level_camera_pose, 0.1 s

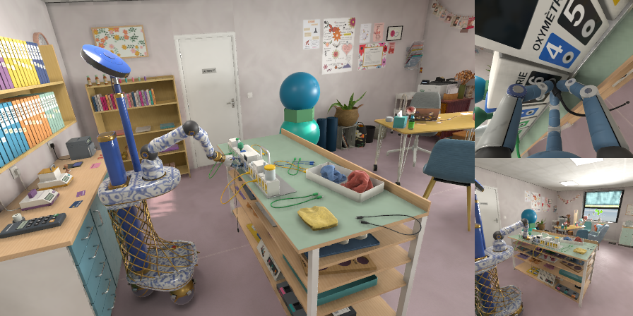R -37 752 1789, 81 52 28, -49 85 -17, 8, tips 0 -9 144, 10 8 146, -11 8 146. Base. Camera 1660, -3 36 93, 100 8 0
R491688697581552528451585483008t500500500i500500500m500500500 B500500500

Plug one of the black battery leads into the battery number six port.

R492688698581552527451585483023t500523485i470479473m530481475
